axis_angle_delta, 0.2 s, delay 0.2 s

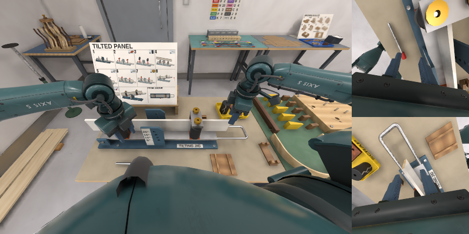R 357 -330 181, 1 0 -100, -83 56 -1, 44. L 389 97 169, 0 -1 -100, 64 -76 1, 40. Base. Head -15 49. Camera 105 -20 550, 64 -17 -75, -26 -97 0

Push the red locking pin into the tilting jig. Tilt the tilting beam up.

right position: -0.8 -6.0 -3.2; rotation: -0.01 0.00 1.00 49.4
left position: -3.3 -2.0 -5.6; rotation: -0.07 0.03 1.00 18.0
base: 0.0 0.0 0.0
